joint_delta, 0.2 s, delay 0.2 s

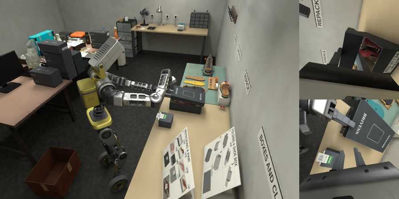R joints 83 35 -70 82 -109 88 -39, 586 -178 278, 35 7 -94, 93 -12 34, 30. L joints 50 5 -61 57 -146 3 -87, 651 -100 178, 72 -68 -12, -1 17 -99, 44. Torso joints 471. Base. Camera -209 -1229 1141, 39 71 -59, 87 -49 -1

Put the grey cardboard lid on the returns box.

L487475494433488441487494 B500500500
